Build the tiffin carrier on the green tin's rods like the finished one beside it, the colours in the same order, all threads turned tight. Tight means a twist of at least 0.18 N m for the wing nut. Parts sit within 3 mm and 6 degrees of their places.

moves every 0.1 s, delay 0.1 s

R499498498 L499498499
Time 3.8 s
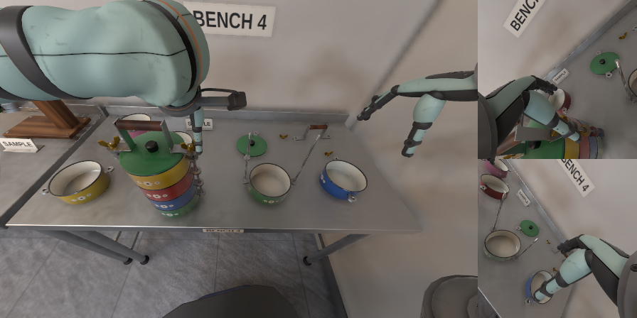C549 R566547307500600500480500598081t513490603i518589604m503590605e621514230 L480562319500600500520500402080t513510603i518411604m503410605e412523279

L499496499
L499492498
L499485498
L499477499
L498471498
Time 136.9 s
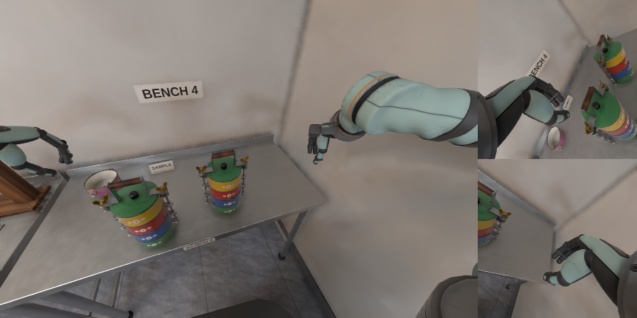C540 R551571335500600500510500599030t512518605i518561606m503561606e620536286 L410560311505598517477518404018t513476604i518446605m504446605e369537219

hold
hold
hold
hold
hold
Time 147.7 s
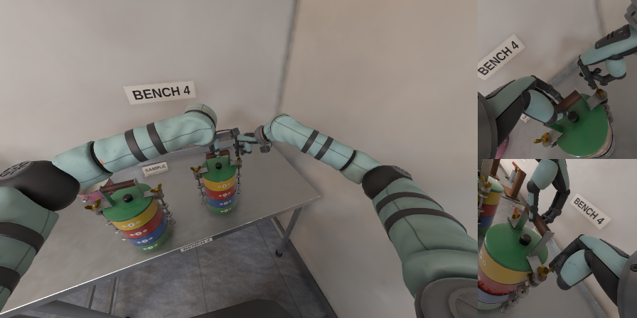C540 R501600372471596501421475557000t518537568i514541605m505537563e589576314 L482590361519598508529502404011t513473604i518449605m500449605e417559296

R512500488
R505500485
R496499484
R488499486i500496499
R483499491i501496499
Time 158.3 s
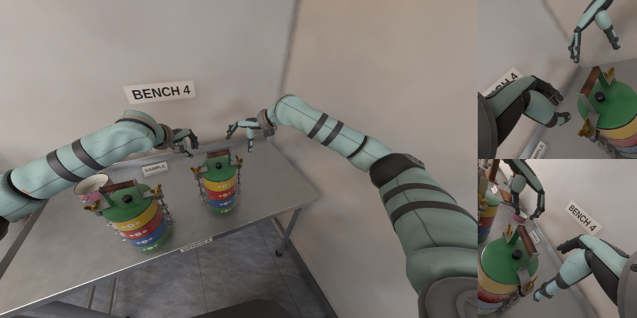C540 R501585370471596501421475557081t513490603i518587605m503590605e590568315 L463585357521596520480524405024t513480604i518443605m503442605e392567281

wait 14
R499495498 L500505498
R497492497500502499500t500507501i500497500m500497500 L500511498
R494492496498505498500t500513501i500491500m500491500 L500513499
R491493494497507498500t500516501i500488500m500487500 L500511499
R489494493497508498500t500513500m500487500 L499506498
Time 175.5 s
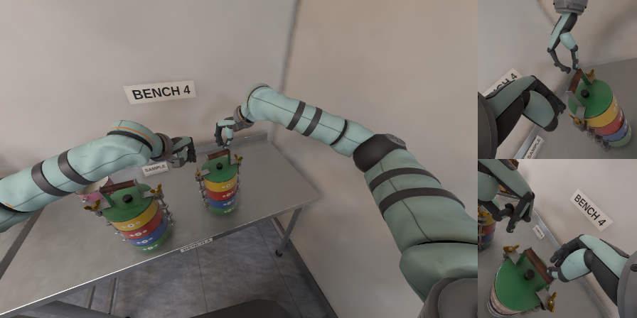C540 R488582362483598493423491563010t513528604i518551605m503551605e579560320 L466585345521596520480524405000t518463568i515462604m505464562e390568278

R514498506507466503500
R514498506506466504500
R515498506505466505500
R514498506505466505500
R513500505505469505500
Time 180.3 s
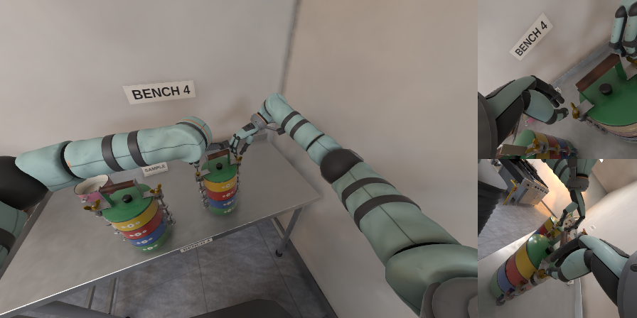C540 R501596369477597489412474459011t513527605i518551605m503551605e563570322 L466590347501599512556510418004t513467602i518452604m503449604e409554292

L499501500497485499500t502485494i499510496m500507498
L499502500496485499500t499505502i500496501m500499501
L500502500496485499500
L500502500497485500500
L500502500497485500500e519481503
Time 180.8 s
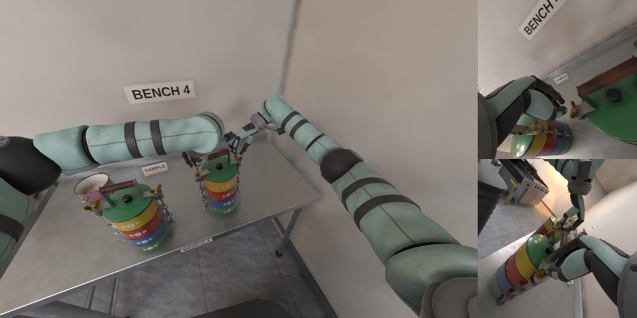C540 R501596368477597489412474459011t513527605i518551605m503551605e563570322 L466592347499600505577504436007t513469604i518450605m503449605e417547295

L499502500497485499500
L499502500497487499500e516488502
L499503500498491500500
L499503500499494500500e509496501
hold
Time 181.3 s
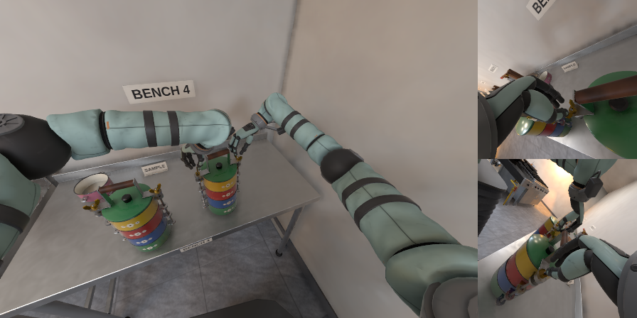C541 R501595368476597489412474459011t513527605i518551605m503551605e563570322 L466594348499600500590501456011t512472604i518448605m503448605e425539296

hold
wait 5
R499498498 L499498498
hold
hold
hold
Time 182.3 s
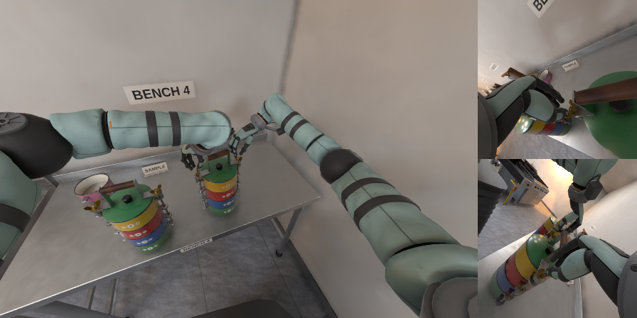C540 R501596369476597489412474459011t513527605i518551605m503551605e563570322 L465595348499600500590501457011t512472604i518448605m503448605e426538296

R500501498 L499502499
R500504498 L499505499e502499500
R500508498 L499509498500500499500e503500501
R500510497 L499510498e502505502
R499509497 L499509499e502506502
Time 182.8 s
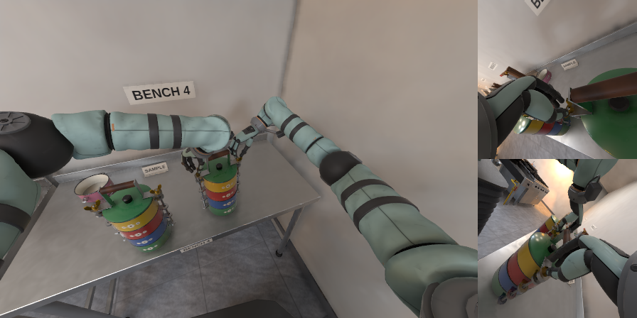C540 R501599369477597489412474459012t512527605i518551605m503551605e563572321 L465599348500600500590500457011t512472605i518448605m503448605e427537296

R499505498500501500500 L499506499500501500500e499507501
R499502497501511499500 L499503499500509500500e492509500
R498500497501521498500t501500499 L498500499500517499500
R498498496501525498500 L499498498500521499500
R498498497501525498500 L498499498501522500500
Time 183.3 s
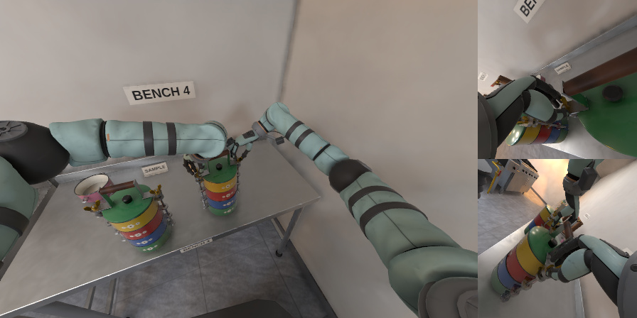C540 R501602368477597495405476478014t512526605i518551605m503552605e570576319 L465602348500600499582499442013t513474605i518448605m503448605e423541296

R498498498500526496500t502502499 L498499499501522500500i500501500
R497498498500526494500t503503499 L499498499500522500500
R497498498499525493500 L499498499500522500500i500502500
R497497498498523492500t502505499i500498499m500498499 L499499499500520500500
R498497498499515495500t502511497i500493498m500496498 L499499499500513500500t498499499
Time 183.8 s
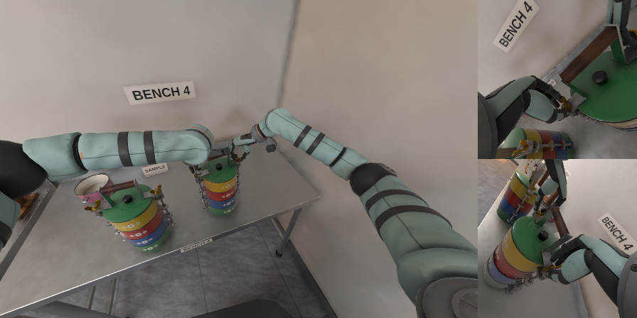C540 R500602368487599503404487525014t511525604i518551605m503552606e582576316 L465602349500600500551500414013t514473605i518447606m503448605e412547293

Rt503517495i499490497m500493498 Li500503500
R499498499500501500500m500494498
Rm500493497 Li500502499
Rt503512496m501494497 Li500502499
Rt502508498i501500500m501495498
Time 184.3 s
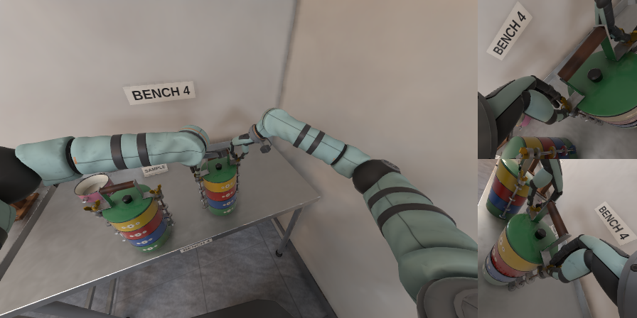C540 R500602368490599504406490534005t511530603i517543603m503551605e583574316 L465602349500600500544500410013t513474604i518448606m503448605e409549292

R499498498499502499500t502504499i500503501m500497499 L499498498500501499500
R498498498498511496500t502502500i500504502 L499498498500508499500t499498500
R497497499497521493500t502501500i500504502 L499498498500516500500
R497497499497526494500t502500500i500503501m500497499 L499499498500520500500
R498498499498527497500m500498500 L499499499501520500500
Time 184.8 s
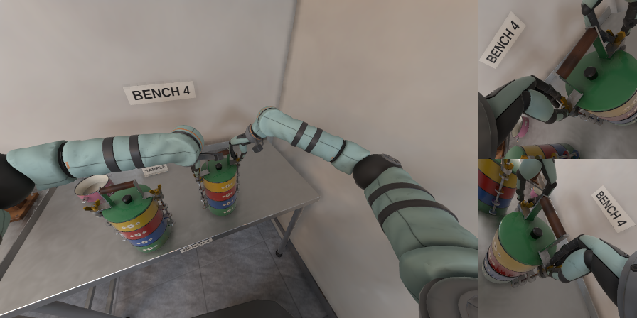C540 R500602368498600501415497553010t511527604i517547605m503552605e582571317 L465602349500600499529499404012t513473604i518448606m503448605e406551291

R499498499499527499500i500502500 L499498499503520500500
R499498499500525500500 L499498498504518500500
R499498499500515500500t504502500 L499499498503511500500i501502499
R500498499500506500500
Ri500501500 Li500503499
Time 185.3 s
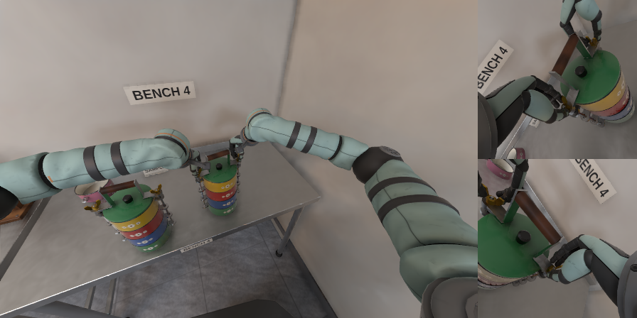C540 R499602369500600500442500581013t509525605i517549605m503551606e581566319 L465602349500600504501504400012t513473604i518448605m503448605e400556287

R501498499500500500500 Li500503499
hold
R500498499
R500498499500501500500 L500498498501502500500
R500498499500507500500 L500499498504510500500i499503499
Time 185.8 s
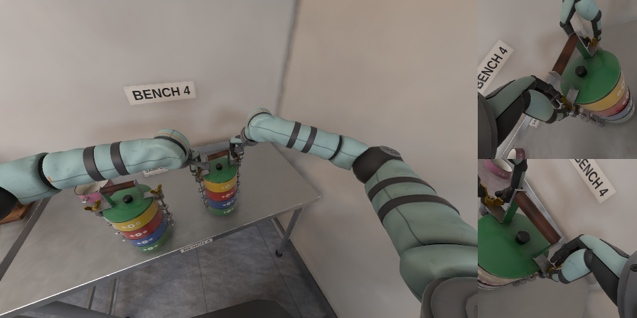C540 R499601369500600500442499581014t509525605i517550605m503551606e581566319 L465602349500600504501504400012t513473604i518448605m503448605e399556287

R500498499500514500500 L500499498508519499500
R499498499500517500500 L499499497510523498500i499504499
R499498499500517500500 L499499497509524498500
R500498499500517500500 L499499498507524498500
R500498499500515500500 L499499499505522497500
